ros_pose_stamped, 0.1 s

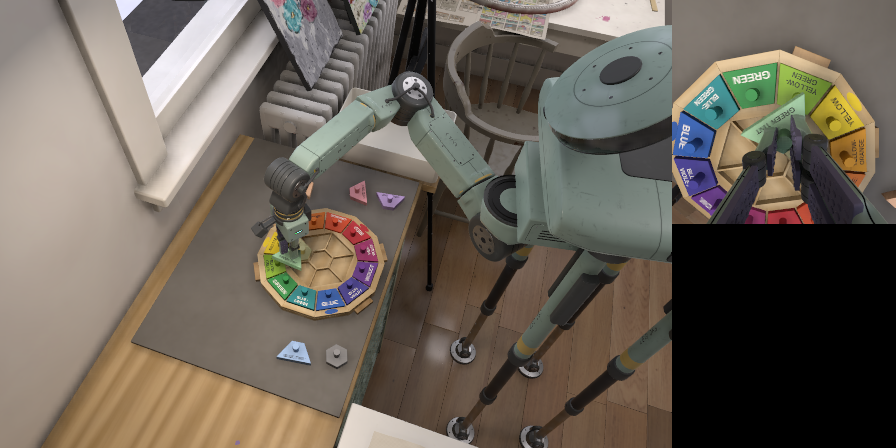R 688 60 99, 1 3 -100, 64 -77 -1, 12. Base. Camera 492 725 1172, 8 -57 -82, -99 -16 2
pose: {position: {x: 0.6876, y: 0.0603, z: 0.0994}, orientation: {x: -0.940, y: -0.340, z: -0.011, w: 0.010}}
gripper: {position: 0.0123}
base: {forward: 0.0000, left: 0.0000, turn_left: 0.000}

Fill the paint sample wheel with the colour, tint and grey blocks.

pose: {position: {x: 0.6633, y: 0.0673, z: 0.0964}, orientation: {x: -0.982, y: -0.185, z: -0.021, w: 0.021}}
gripper: {position: 0.0000}
base: {forward: -0.0002, left: 0.0000, turn_left: 0.000}
